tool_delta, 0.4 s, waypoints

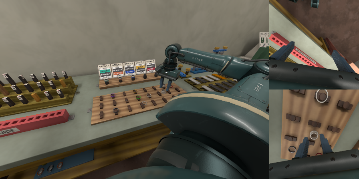R 182 303 455, -1 100 1, -73 -1 69, 33. L -426 126 36, 0 100 0, -67 0 -74, 110. Base. Head -48 35. Camera 333, 0 57 82, 100 0 0

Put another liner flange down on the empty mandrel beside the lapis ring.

R499499520500500500500 L500500500 B500500500
